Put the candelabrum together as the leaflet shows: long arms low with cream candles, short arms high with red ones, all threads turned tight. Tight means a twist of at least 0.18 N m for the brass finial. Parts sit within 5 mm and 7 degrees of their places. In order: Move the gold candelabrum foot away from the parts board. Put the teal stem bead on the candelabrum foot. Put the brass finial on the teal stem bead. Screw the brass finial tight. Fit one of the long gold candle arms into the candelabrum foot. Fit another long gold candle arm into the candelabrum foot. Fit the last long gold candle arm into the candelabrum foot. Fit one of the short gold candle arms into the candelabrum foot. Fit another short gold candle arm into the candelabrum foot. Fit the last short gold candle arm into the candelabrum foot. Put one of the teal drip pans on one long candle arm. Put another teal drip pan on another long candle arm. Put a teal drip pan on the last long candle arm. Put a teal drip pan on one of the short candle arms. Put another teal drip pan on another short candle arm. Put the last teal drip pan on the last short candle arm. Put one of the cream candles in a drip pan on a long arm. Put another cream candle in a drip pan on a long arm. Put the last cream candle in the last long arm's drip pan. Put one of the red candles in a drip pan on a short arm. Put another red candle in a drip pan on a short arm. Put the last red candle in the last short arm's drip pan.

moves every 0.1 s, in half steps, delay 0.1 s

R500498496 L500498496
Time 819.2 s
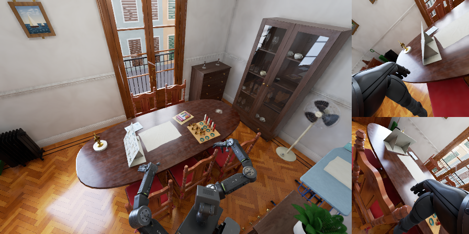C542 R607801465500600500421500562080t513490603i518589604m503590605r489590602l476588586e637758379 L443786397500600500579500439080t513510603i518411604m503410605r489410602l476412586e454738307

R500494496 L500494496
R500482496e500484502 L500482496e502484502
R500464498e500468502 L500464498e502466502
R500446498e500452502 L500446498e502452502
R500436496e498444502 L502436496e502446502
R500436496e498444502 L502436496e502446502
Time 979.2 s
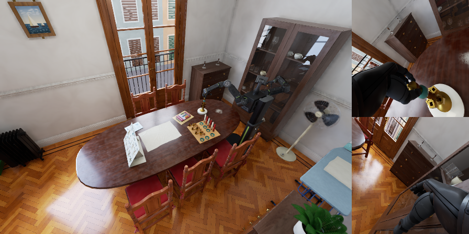C542 R881795779500600500448500585080t513490603i518589604m503590605r489590602l476588586e879751688 L614814709500600499486499401017t520476604i521445605m503446605r491464547l482465543e669732674

Lt495487497i499508498m501507498
Lt501500500i499500500m500501500
Lt500501500i500499500m499499500
Lt499501500i500499500m500498500
Lt498502500i500498500m500498500
Lt499503500i500498500m500498500
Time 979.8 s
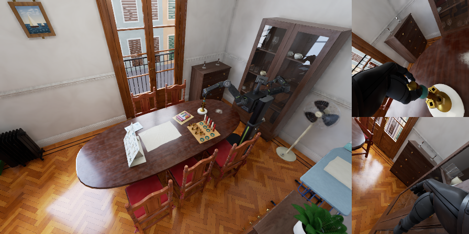C542 R881795779500600500448500585080t513490603i518589604m503590605r489590602l476588586e879752688 L614814709501600499485499401022t521478604i521443606m503444605r491464547l482465543e669732674

Lt496507500i500494500m501493500r500500501l500501503
L500500498t495506501m501492500r500502505
Lt494504501i499496500m502495500r500501504l501501505
Lt496502500
L500486498r500500502l500500502
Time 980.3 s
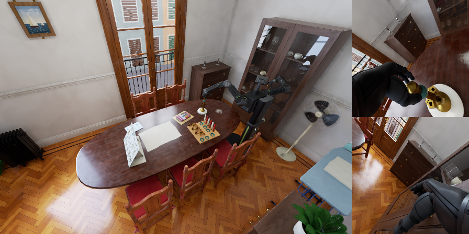C542 R881795779500600500448500585080t513490603i518589604m503590605r489590602l476588586e879751688 L614814709501600499485499401036t515485605i520437606m504436605r491465551l482466547e669733674

L500462498t499500500l500500501
L500444498t499500500m501500500r500500502l500500501
L500436498
L500448496r500500502
Ll501500501
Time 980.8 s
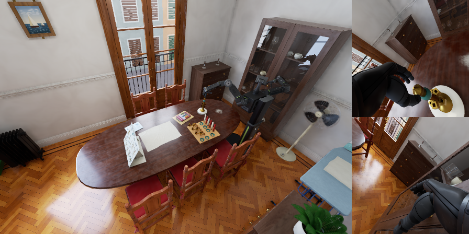C542 R881795779500600500448500585080t513490603i518589604m503590605r489590602l476588586e879751688 L614806709500600499485499401036t513485604i520436606m505436605r491465554l482466549e672729674

hold
L498496498r500501501
Ll500501501
hold
L500496496t500502500i500498500m500498500
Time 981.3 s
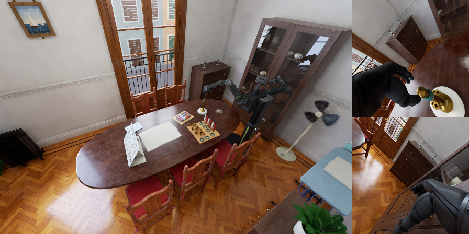C542 R881795779500600500448500585080t513490603i518589604m503590605r489590602l476588586e879751688 L614803709501600499485499401036t513485604i520436606m506436605r491466556l482467550e673729674

L496480492500496500500
L491468482500492500500
L473482455500476500500
L454510426500460500500
L439540406500446500500
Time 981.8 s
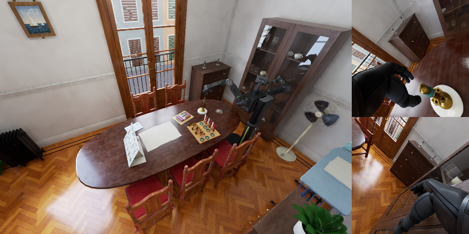C542 R881795779500600500448500585080t513490603i518589604m503590605r489590602l476588586e879751688 L611800704501600499497499400039t513487604i520435606m506434605r491467556l482468551e673727672

L431556396500442500500e465512469
L430564392498440500500e459518467
L432566392498440500500e457522467
L434566392498438500500e455528469
L434566390498438500500
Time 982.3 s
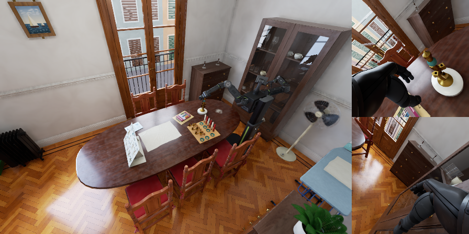C542 R881795779500600500448500585080t513490603i518589604m503590605r489590602l476588586e879751688 L596813682502600499539499408040t513487604i520435606m506434605r491467556l482468551e664731665

L432566392498438500500
L432566390498438500500
L432568392498438500500e453550466
L432568392498438500500
L432568392498438500500
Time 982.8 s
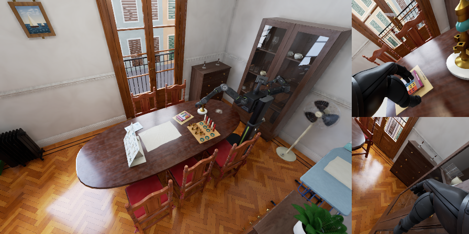C542 R881795779500600500448500585080t513490603i518589604m503590605r489590602l476588586e879752688 L582827660504600500575497434040t513487604i520434606m506434605r491467556l482468551e654741659

L432566392498440502500
L432566392500440502500
L432566392500438502500e459582465
L432566392500438500500e463592465
L431566394500438500500e465602459
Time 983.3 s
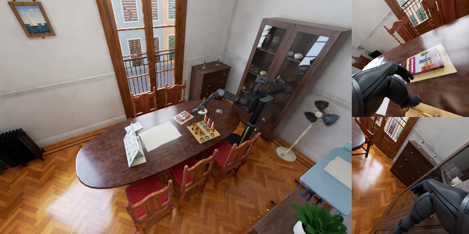C542 R881794779500600500448500585080t513490603i518589604m503590605r489590602l476588586e879751688 L567841638505600501596495473040t513487604i520434606m506434605r491467556l482468551e645758652

L435564398500442502500
L439558404498446502500
L451546422498456502500
L464534445500468502500
L481520469
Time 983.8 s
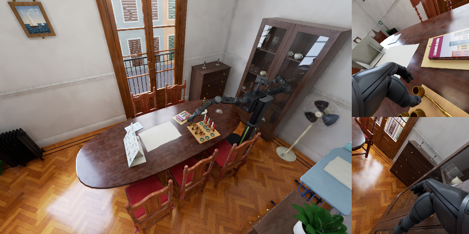C542 R881794779500600500448500585080t513490603i518589604m503590605r489590602l476588586e879751688 L555852620505600502599494508040t513487604i520434606m506434605r491467556l482468551e640780643

L490508486500490502500
L498502496500496502500
hold
hold
hold
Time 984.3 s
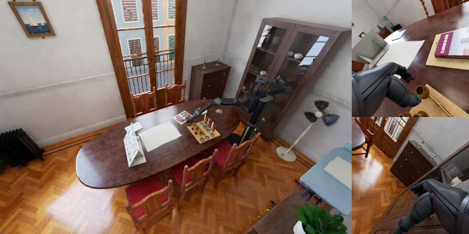C542 R881794779500600500448500585080t513490603i518589604m503590605r489590602l476588586e879751688 L554854618504600503599495512040t513487604i520434606m506434605r491467556l482468551e640783642

L500498498
L500500498
L500514498
L500530498
L500542498
L500546498e504552488
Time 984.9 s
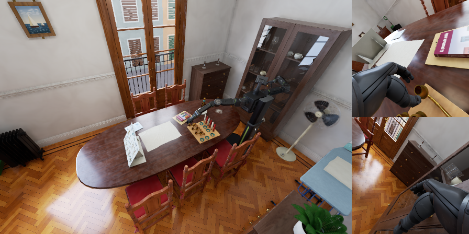C542 R881794779500600500448500585080t513490603i518589604m503590605r489590602l476588586e879751688 L554858618504600503599495512040t513487604i520434606m506434605r491467556l482468551e640787641

L502542498500502500500e506548490
L502534498e506542490
L502522500
hold
hold
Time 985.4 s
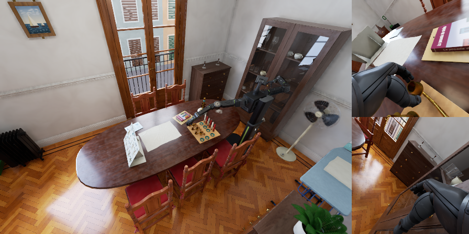C542 R881794779500600500448500585080t513490603i518589604m503590605r489590602l476588586e879752688 L554864618504600502599495512040t513487604i520434606m506434605r491467556l482468551e642794639

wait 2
Lt500495500i500506500m500505500
hold
Lt500495500i500506500m500505500
Lt500496500i500506500m500505500
Lt500496500i500506500m500505500
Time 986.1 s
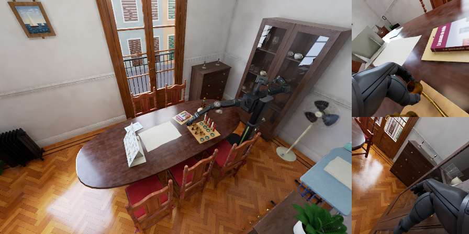C542 R881794779500600500448500585080t513490603i518589604m503590605r489590602l476588586e879752688 L554864618504600502599495512029t513482605i520441606m506439605r491467556l482468551e642794639

Lt500496500i500506500m500505500
Lt500496500i500507500m500505500
Lt499500500i500501500m500505500
Lt500495499i499504499m500502499l500500499
Lt501486496i499508497m499506497r500500498l501500498
Lt502478493i498512496m499509496
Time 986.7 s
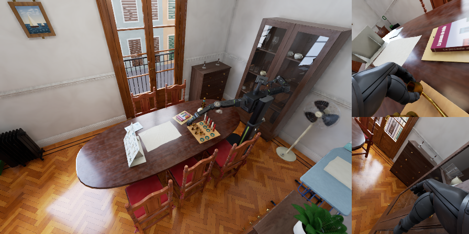C542 R881794779500600500448500585080t513490603i518589604m503590605r489590602l476588586e879752688 L554864618504600502599495512020t513478605i520446606m505445605r491467555l482467550e642794639

Lt501483495i499510497m500507497r500500497l501500498
Lt501483495i498511497m500507497l501500498
Lr500500498l501500498
Lr500500498l500500498
hold
Lr500500498l500500498
hold
Lr500499498l501499498
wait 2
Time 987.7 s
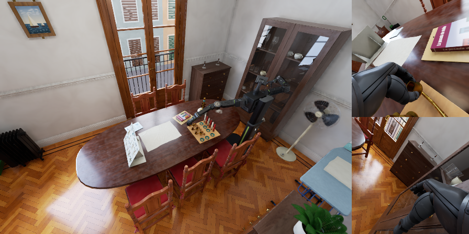C542 R881794779500600500448500585080t513490603i518589604m503590605r489590602l476588586e879752688 L554864618504600502599495512018t513477604i520447606m505446605r492466549l483466544e642794639

L502498500
Li498511496r500499499l500499499
hold
L502500500
hold
Lr500499499l500499500
L502498500t502480494i498513496m500509497
L498490498504500492500t502477492i498514495m500510496
L498484498509500484500t502476492
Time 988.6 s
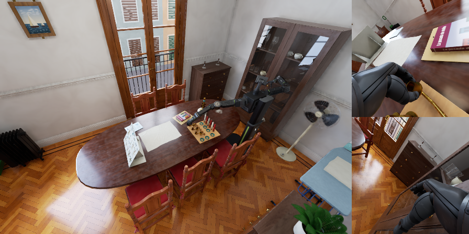C542 R881794779500600500448500585080t513490603i518589604m503590605r489590602l476588586e879752688 L554864618505600503599495512018t513477604i520447606m505446605r492464547l482465543e642795638

L500474496509500482500e513516406
L502466496t502476491e504498448
L502456498
L502454500502500498500
L502464504
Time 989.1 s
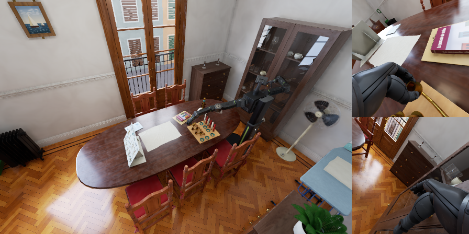C542 R881794778500600500448500586080t513490603i518589604m503590605r489590602l476588586e879751688 L554859618513599507598486511018t512477604i520447606m505446605r492464547l482465543e642794631

L502480500t503480493i498512496m500509497
Lt503482494i498511496m500507497
Lt503480493i497512496m500509497
Lt503477492i497513495m499510496
Lt503476491i497514495
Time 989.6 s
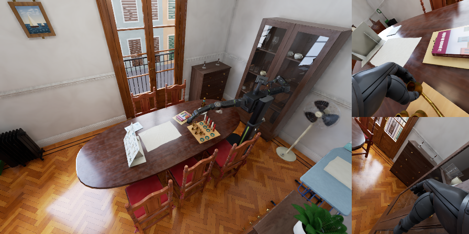C542 R881794779500600500448500585080t513490603i518589604m503590605r489590602l476588586e879751688 L554856618513599507598486511018t512477604i520447606m506446605r492464547l482465543e641792633

L504494512500502500500
L509486532500504500500
L516476565500508502500
L523464597498512502500
L528454619498514504500
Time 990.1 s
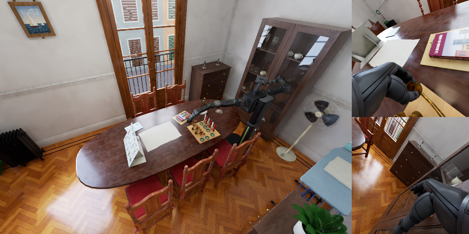C542 R881794778500600500448500586080t513490603i518589604m503590605r489590602l476588586e879751688 L555854625513599507599486508018t512477604i520447606m505446605r492464547l482465543e641786646

L532446631498516504500
L534444635498518504500e532434613
L534444637498518504500e539440603
L532446637500518502500e543448589
L531448639500518502500
